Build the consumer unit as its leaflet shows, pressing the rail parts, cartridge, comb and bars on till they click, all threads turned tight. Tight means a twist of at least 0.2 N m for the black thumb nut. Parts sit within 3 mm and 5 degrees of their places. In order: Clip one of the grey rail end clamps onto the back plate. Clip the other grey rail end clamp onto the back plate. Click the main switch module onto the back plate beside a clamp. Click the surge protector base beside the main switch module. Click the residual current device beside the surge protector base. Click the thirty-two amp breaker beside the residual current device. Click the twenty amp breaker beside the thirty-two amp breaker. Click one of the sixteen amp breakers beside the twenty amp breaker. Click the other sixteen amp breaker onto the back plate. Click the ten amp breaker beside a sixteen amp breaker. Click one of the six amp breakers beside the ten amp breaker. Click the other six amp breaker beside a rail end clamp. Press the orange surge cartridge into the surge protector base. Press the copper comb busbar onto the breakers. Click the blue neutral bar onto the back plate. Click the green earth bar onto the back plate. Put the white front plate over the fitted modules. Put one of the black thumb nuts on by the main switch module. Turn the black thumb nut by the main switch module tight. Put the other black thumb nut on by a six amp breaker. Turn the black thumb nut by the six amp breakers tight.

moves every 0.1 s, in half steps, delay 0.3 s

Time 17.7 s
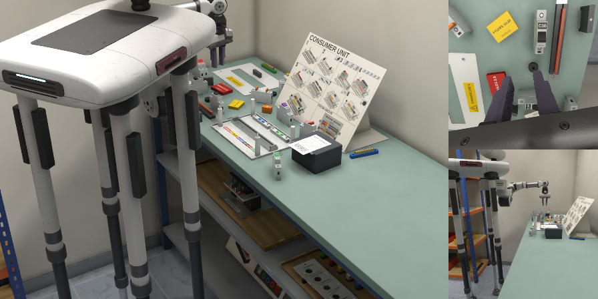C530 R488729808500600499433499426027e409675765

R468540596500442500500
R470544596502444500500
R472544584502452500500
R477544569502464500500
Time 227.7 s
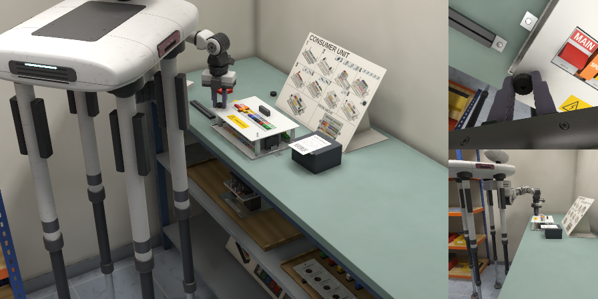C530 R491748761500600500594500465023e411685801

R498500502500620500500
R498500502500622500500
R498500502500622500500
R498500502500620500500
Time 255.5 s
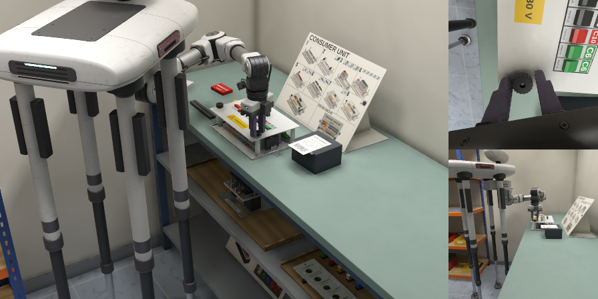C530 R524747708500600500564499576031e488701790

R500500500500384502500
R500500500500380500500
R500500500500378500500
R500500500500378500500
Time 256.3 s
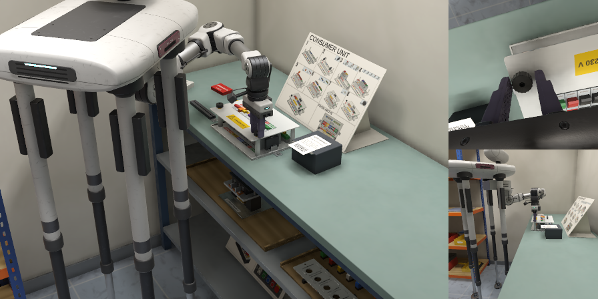C530 R524747708500600500440500580031e487693790

R500500500500378500500
R500498500500378500500
R500500500498380500500
R500500500498380500500
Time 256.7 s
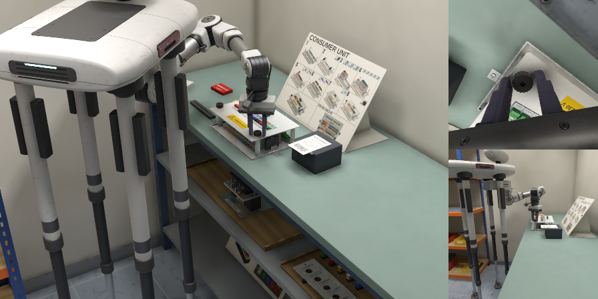C530 R524747708500600500400500504031e485687789

R500500500500378500500
R500500500500378500500e498488496
R500500500500380500500e500506504
R500500500498380500500
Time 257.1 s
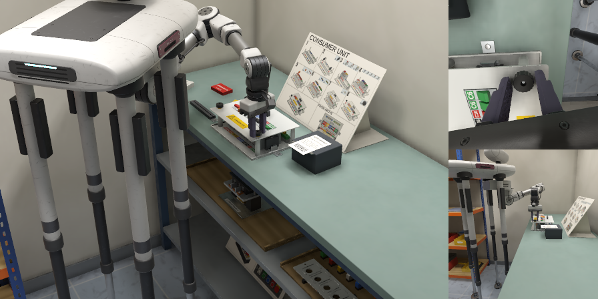C530 R524747708500600500433500425031e483679788

R500500500498378500500e500504502
R500500500500378500500e502504500
R500500500500380502500e504512502
R500500500500380502500e502504500
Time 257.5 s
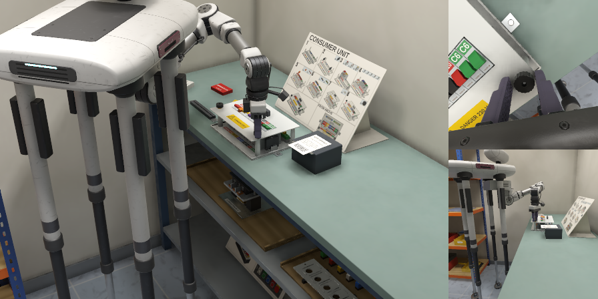C530 R524747708500600500516500401031e483676787

R500500500500378500500
R500500500500386500483
R500500500500428500500e494480496
R500500500500472500500
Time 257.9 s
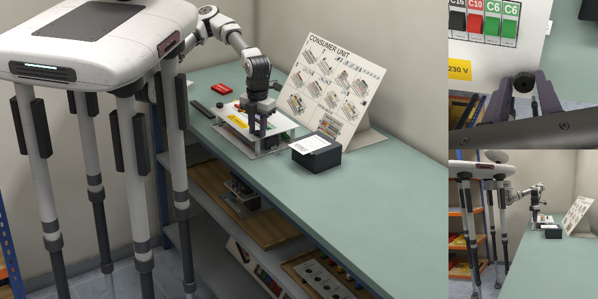C530 R524747708500600500586500449031e483678788

hold
hold
hold
hold
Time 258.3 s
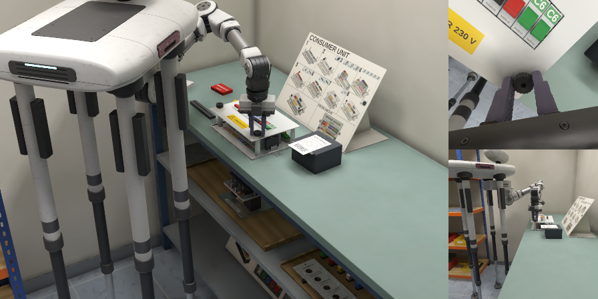C530 R524747708500600500600500491024e482674787

hold
R500498500500550500500
R500498500500600500500
R500498500500620500500
R498498500500620500500
R498498500500622500500
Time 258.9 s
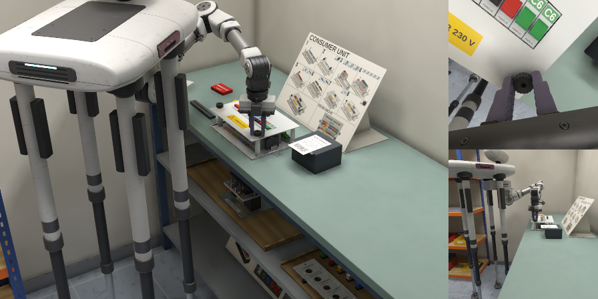C530 R524747708500600500598500478024e482675787

R498498500500622500500e510540507
R498498502500620498500
R498498502500620498500
R498500502500622500500
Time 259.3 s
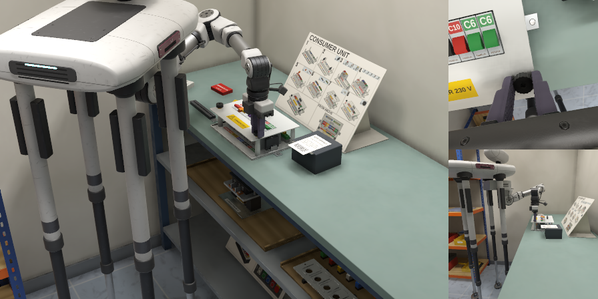C530 R524747708500600500545500411024e484683789

R498500502500622500500
R498500504500622500500e506536500
R498498504500622500500
R498498504502620500500
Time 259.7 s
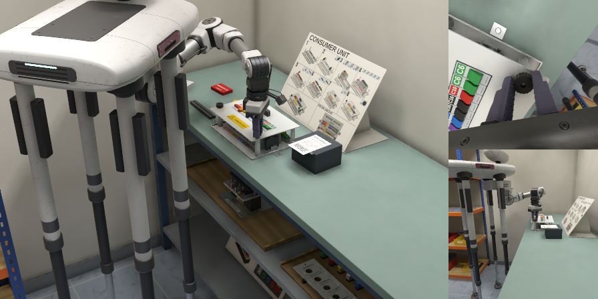C530 R524747708500600500460500409024e486690790

R498500504502620500500
R500500504500622498500
R500500504500622498500
R500498504502620498500
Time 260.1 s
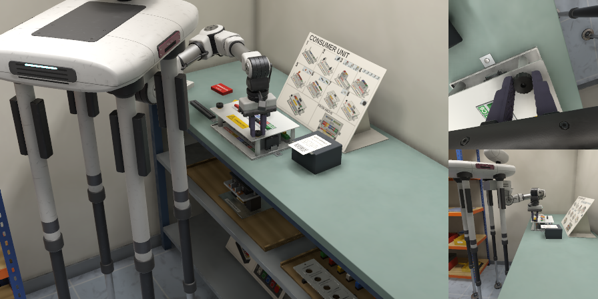C530 R524747708500600499404500474024e487696790

R500498504502620498500e500498500
R500498504502622498500e498486500
R502498504500622498500
R502498504500620498500
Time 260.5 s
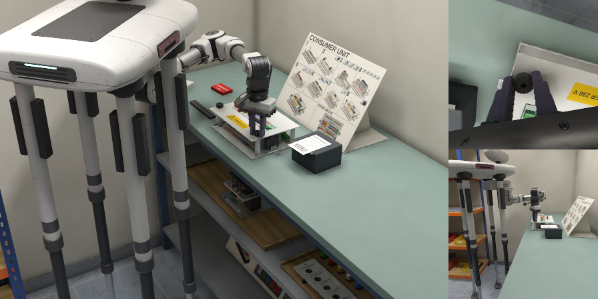C530 R524747708499600499418500558024e488701790

R502498502500620498500e500504500
R502498502500622498500e494480504
R502498502500614498510
R502498502500572498507
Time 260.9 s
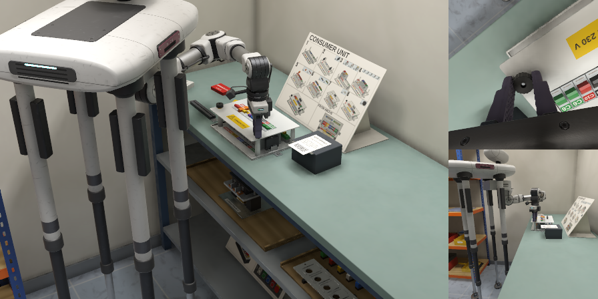C530 R524747708499600500493500600024e488701789

hold
hold
R500498500500500500500
R500500500
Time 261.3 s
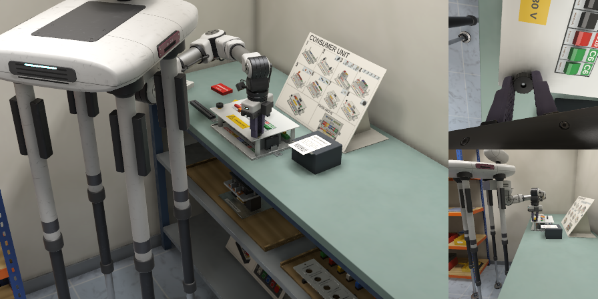C530 R524747708500600500563500578024e488700790

R500502500500492500500
R500500500500450500500
R500500500500406500500
R500500500500384500500
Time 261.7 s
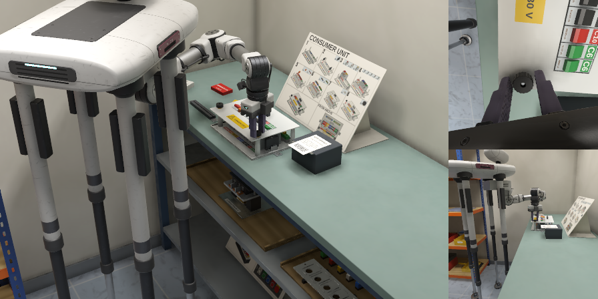C530 R524747708500600500565500576031e488700790

R500500500500380500500
R500500500500378500500
R500500500500378500500
R500500500498378500500
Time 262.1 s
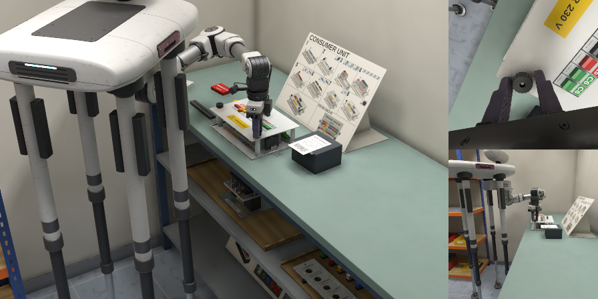C530 R524747708500600500514500599031e487696790

R500500500498378500500e492476499
R500500500500380500500
R500500500500380500500
R500500500500378500500
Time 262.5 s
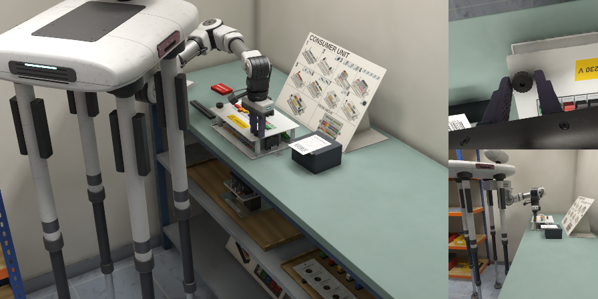C530 R524747708500600500432500573031e486690790

R500500500500378500500
R500498500500380500500e492470495
R500498500498380500500
R500500500498378500500e496492500
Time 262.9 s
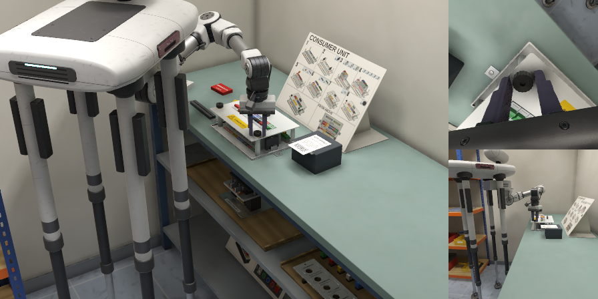C530 R524747708500600500400500493031e484683789

R500500500500378500500e500498500
R500500500500380500500e500494498
R500500500500380500500e502504500
R500500500500378500500e500500500
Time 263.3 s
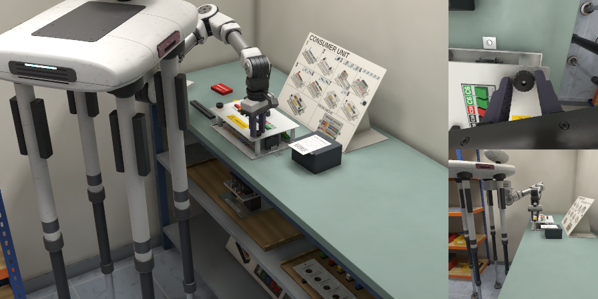C530 R524747708500600500442500418031e483678788

R500502500500378500500e500504502
R500500500500378500500e500502500
R500500498498380500500
R500500500500380500500e500496500
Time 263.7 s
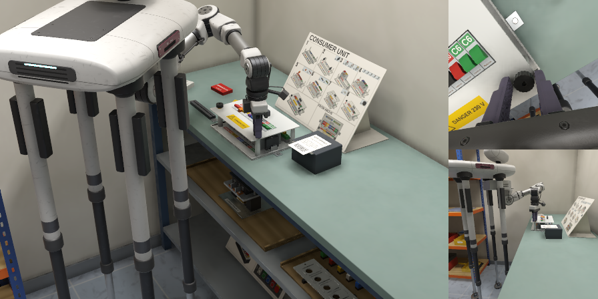C530 R524747708500600500526500404031e483678788

R500500500500386502483e502504502
R500500500500428500500
R500500500500472500500
hold
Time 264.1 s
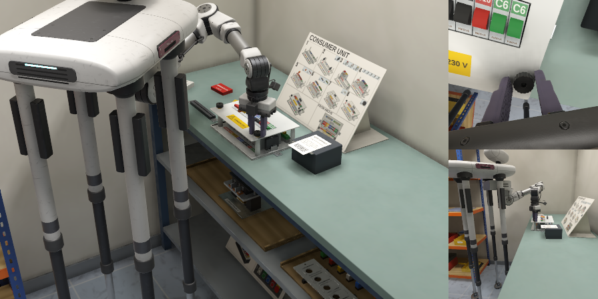C530 R524747708500600500591500459031e483677788

hold
hold
hold
hold
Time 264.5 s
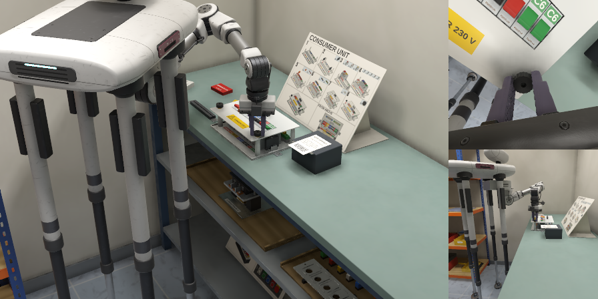C530 R524747708500600500600500491023e483677788

R500500500500548500500
R500500500500596500500e507536509
R500500500500616500500
R500500500500616500500
R498500500500616500500
R498500500500616500500
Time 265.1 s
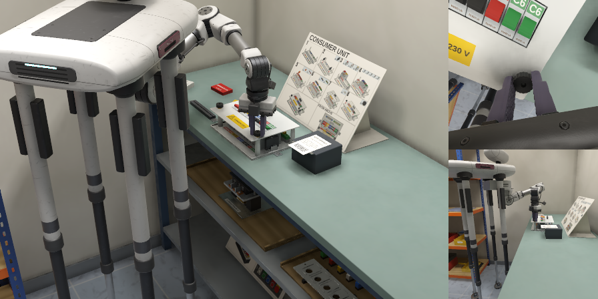C530 R524747708500600500591500458023e484680788

R498500502500616500500
R498500502500616498500e506534502
R498500502500616498500
R498500502500616500500
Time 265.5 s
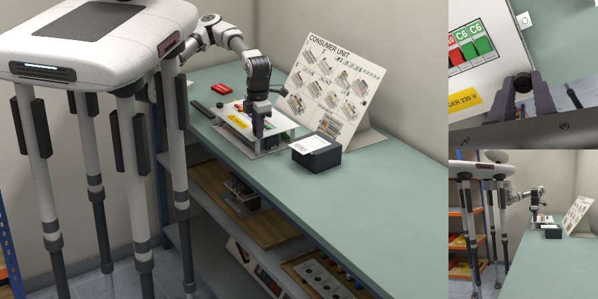C530 R524747708500600500529500404023e485687789

R498500502500616500500
R498500502500616500500
R498500504500618500500e504530500
R498500504500618500500
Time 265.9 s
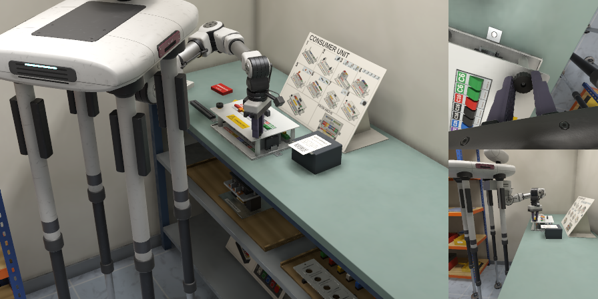C530 R524747708500600500447500415023e487693790

R500500504500616500500
R500500504500616500500
R500500504500616500500e500508500
R500500504500616500500e496488502
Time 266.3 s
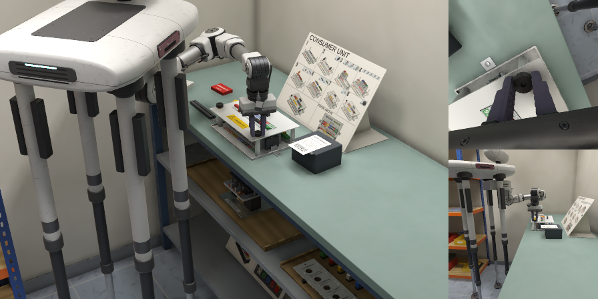C530 R524747708500600500401500484023e488699790

R500500504500616500500
R500500504500616498500
R500500504500618498500
R500500502502620498500e500496500
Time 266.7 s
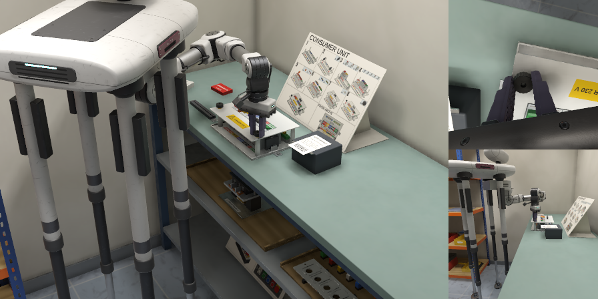C530 R524747708500600500423500563023e488700790

R500500502502620498500e498476498
R500500502502614500500
R500500502500574500500
R500500502500530500500
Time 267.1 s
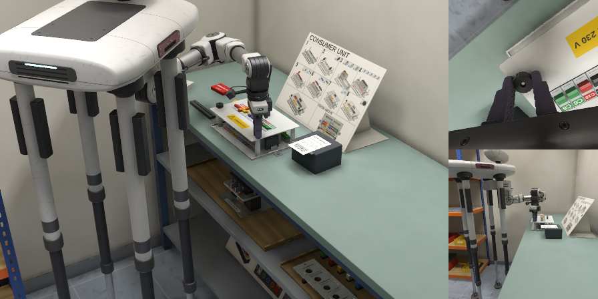C530 R524747708500600499494501600024e488702790

hold
hold
R500500502500532500500
R500500502500558500511
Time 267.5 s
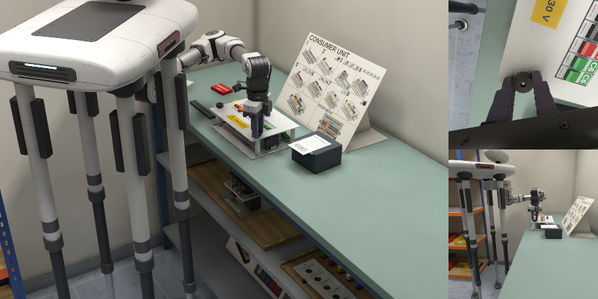C530 R524747708500600499546501589024e488701790

R500500502500544500500
R500500502502518500500
hold
R500500498500502500500
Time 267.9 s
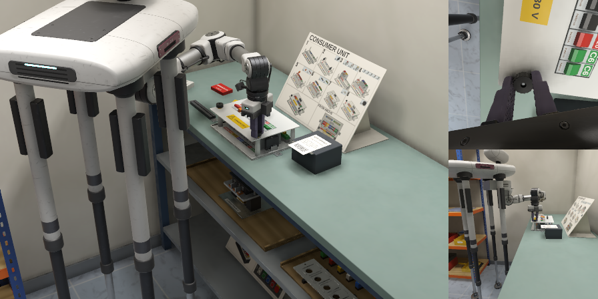C530 R524747708500600499563501577023e488702790

hold
hold
hold
R500480500
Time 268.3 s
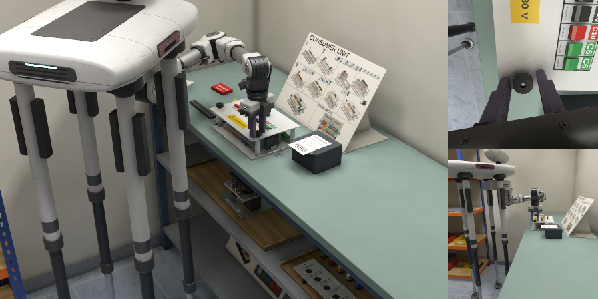C530 R524747708500600500569500572034e488702790

R500456500500500500535
R498434498
R494420498e496438494
R490412493e488416493
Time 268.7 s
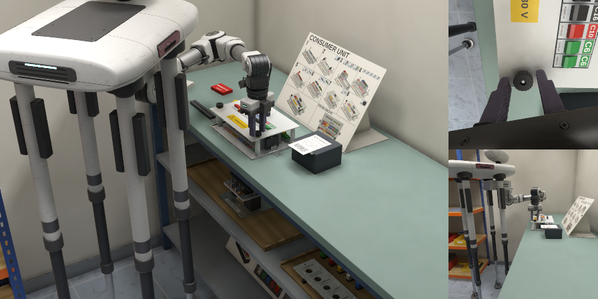C530 R524744708500600500569500572034e488701790

R487412491e489422489
R481422487e495448490
R479438487
R479458489
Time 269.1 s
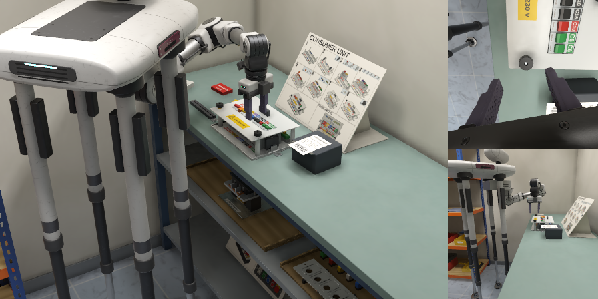C530 R522727707500600500570500572064e487689788

R483476489
R490490493
hold
R500500500
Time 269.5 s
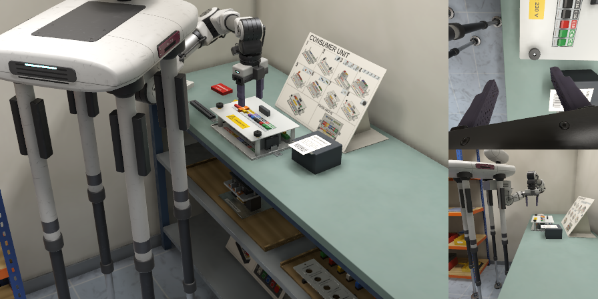C530 R518715705500600500569500572069e487680786

hold
hold
hold
hold
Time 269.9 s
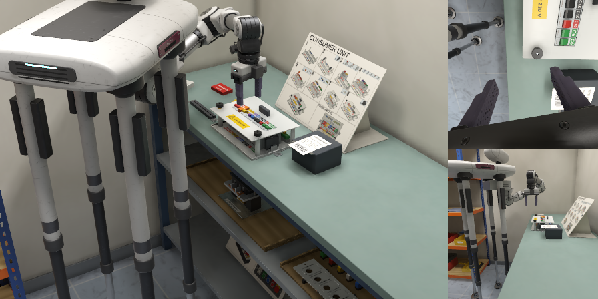C530 R517715704500600500569500572069e487679785

hold
hold
hold
hold
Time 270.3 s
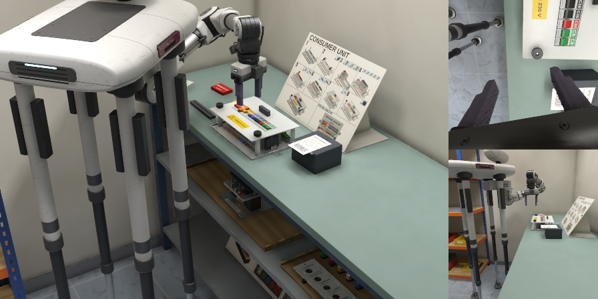C530 R517715704500600500569500572069e487679785

done
